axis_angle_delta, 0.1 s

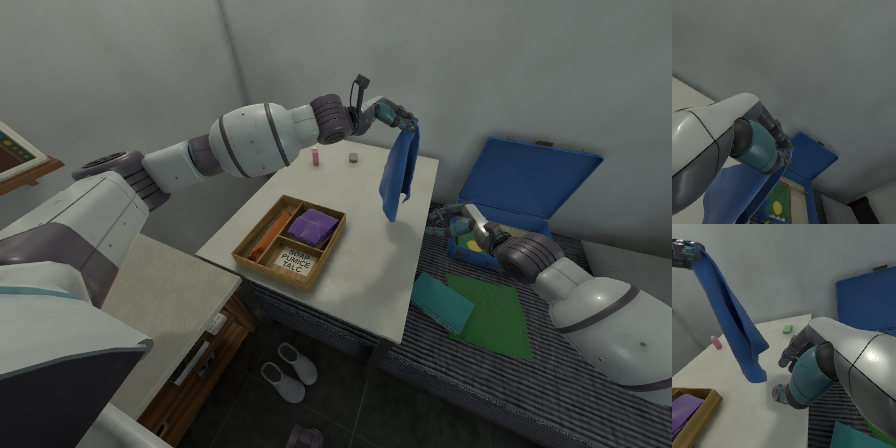R 705 -79 175, 14 75 -65, 99 -10 9, 34, tips 22 31 154, 29 85 155, 6 85 154. L 823 70 406, 31 -89 -34, -94 -33 0, 0, tips 18 -48 153, 30 -63 154, 4 -63 156. Base. Head 22 49. Camera 173 29 689, 61 25 -75, 37 -93 0

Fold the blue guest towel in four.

right gripper: 3.4; thumb: 0.0 0.0 0.0; index: 0.0 0.0 0.0; middle: 0.0 0.0 0.0
left position: 0.0 0.0 0.0; thumb: 0.7 -2.9 -1.2; index: -0.2 1.9 -0.9; middle: 0.3 1.3 -0.7
base: 0.0 0.0 0.0
